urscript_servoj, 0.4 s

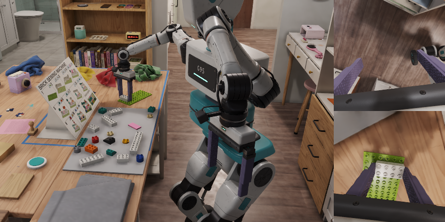R joints 80 109 -103 88 94 -68 -46, 223 -663 25, 0 0 -100, 42 -91 0, 62. L joints 143 -10 117 102 39 72 110, 354 471 287, 0 0 -100, 0 -100 0, 128. Torso joints 300. Base. Camera 838 1064 861, -41 -79 -45, -89 45 1
servoj([1.3998, 1.8964, -1.7899, 1.5392, 1.6398, -1.1880, -0.8049]) # right
rq_move(131) # right
servoj([2.4934, -0.1816, 2.0453, 1.7843, 0.6870, 1.2542, 1.9179]) # left
rq_move(0) # left
set_torso([0.300])
set_base([0.000, 0.000, 0.0000])

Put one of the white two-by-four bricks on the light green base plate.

servoj([1.3985, 1.8971, -1.7875, 1.5391, 1.6402, -1.1891, -0.8052]) # right
rq_move(101) # right
set_base([0.000, 0.000, -0.0002])
